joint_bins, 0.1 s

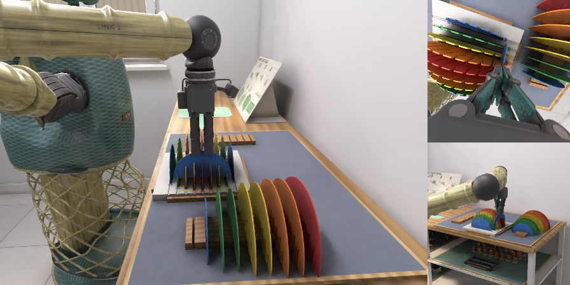R joints 139 63 50 116 -69 -87 28, 623 -357 132, 0 1 -100, 29 -96 -1, 1. Torso joints 466. Camera 781 -879 364, -22 90 -38, 97 24 -1

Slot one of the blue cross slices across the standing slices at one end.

128 128 128 128 128 128 128 0 128
